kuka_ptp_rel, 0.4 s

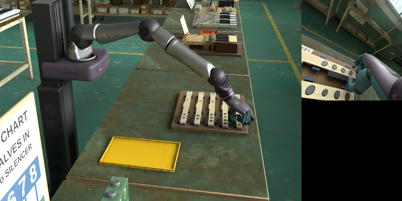R joints 12 80 -8 38 17 26 -13, 811 -174 850, 0 0 -100, 98 -20 0, 17, tips 17 25 106, 17 69 108, 6 44 74, -10 42 64, -22 40 58. Torso joints 739. Base. Camera 697 -1621 1621, -17 89 -42, 98 18 0

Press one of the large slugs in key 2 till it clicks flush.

PTP_REL {A1 -0.99, A2 -2.63, A3 -2.68, A4 1.67, A5 3.64, A6 1.41, A7 -1.57}
GRIP(16.7)
SET_ring({ring_x 0.0, ring_y -1.3, ring_z 0.5})
SET_little({little_x 0.9, little_y -1.0, little_z 0.8})
